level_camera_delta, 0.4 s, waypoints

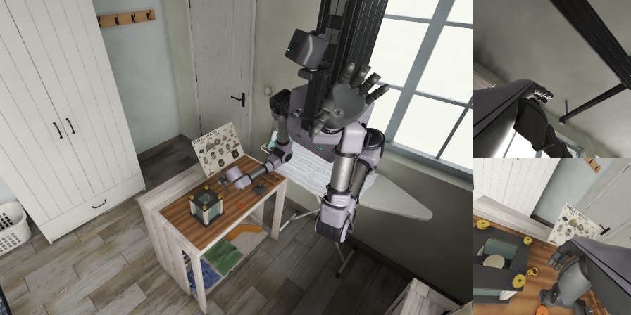R -68 1096 1142, -1 100 4, -39 -4 92, 45, tips 15 17 124, 23 77 126, 5 77 125, -11 40 66, -27 38 59. L 171 195 415, -43 -25 -87, -40 92 -7, 96, tips 15 12 123, 26 -105 124, 5 -106 125, -16 -106 122, -40 -102 103. Base. Camera 1322, 0 61 79, 100 0 0

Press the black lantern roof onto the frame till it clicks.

R610536585498478499501t499500500i500501500m500500500r500500500l500500500 L500500500500500500500 B500500500
